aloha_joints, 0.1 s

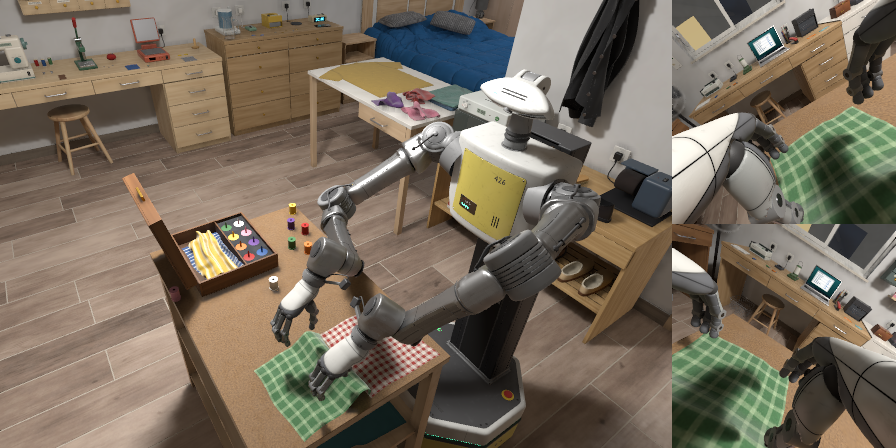R joints 51 29 -55 97 26 -77 67, 714 -48 107, 2 10 -99, 100 5 3, 70, tips 12 9 134, 25 93 135, 6 96 135, -11 96 131. L joints 100 40 -133 101 29 -37 134, 712 108 90, 4 -10 -99, -100 -6 -3, 69, tips 12 -10 134, 25 -95 136, 6 -95 136, -11 -95 132. Torso joints 723. Base. Camera 1079 657 1054, -45 -67 -59, -84 54 2
[1.737, 0.692, -2.326, 1.761, 0.504, -0.641, 2.343, 0.67, 0.012, -0.010, 0.134, 0.025, -0.095, 0.136, 0.006, -0.095, 0.136, -0.011, -0.095, 0.132, 0.890, 0.508, -0.961, 1.696, 0.457, -1.339, 1.169, 0.67, 0.012, 0.009, 0.134, 0.025, 0.093, 0.135, 0.006, 0.096, 0.135, -0.011, 0.096, 0.131, 0.723, 0.000, 0.000, 0.000]

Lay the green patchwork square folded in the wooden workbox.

[1.706, 0.716, -2.282, 1.783, 0.509, -0.681, 2.304, 0.69, 0.011, -0.007, 0.134, 0.025, -0.095, 0.136, 0.006, -0.094, 0.135, -0.011, -0.095, 0.132, 0.870, 0.492, -0.980, 1.663, 0.428, -1.295, 1.166, 0.69, 0.012, 0.007, 0.134, 0.025, 0.095, 0.135, 0.006, 0.095, 0.135, -0.011, 0.096, 0.131, 0.723, 0.000, 0.000, 0.000]
